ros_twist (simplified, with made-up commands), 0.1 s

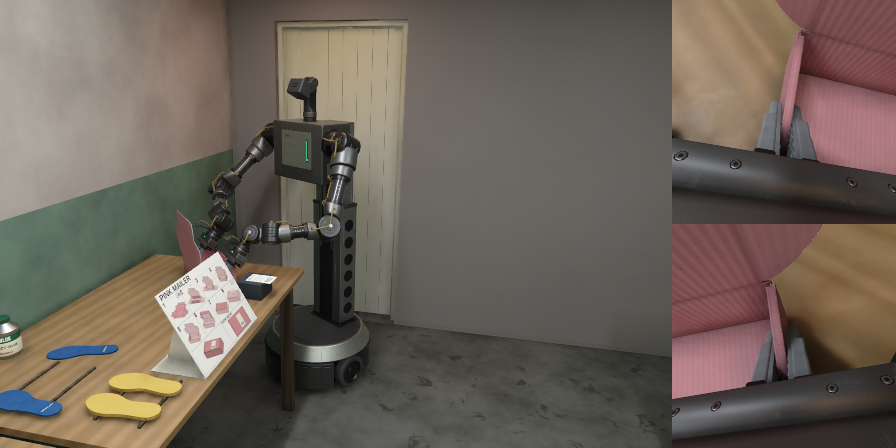R 621 -123 38, 67 -17 -72, -23 -97 1, 9. L 651 149 47, 65 -17 -74, -24 -97 0, 8. Base. Camera 1607 1809 816, -66 -69 -28, -72 69 1

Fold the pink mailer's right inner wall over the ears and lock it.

right_twist: {linear: {x: -0.002, y: -0.004, z: -0.026}, angular: {x: -0.11, y: -0.07, z: -0.02}}
right_gripper: {position: 0.006}
left_twist: {linear: {x: 0.000, y: 0.000, z: 0.000}, angular: {x: 0.00, y: 0.00, z: 0.00}}
left_gripper: {position: 0.000}
cmd_vel: {linear: {x: 0.000, y: 0.000}, angular: {z: 0.00}}
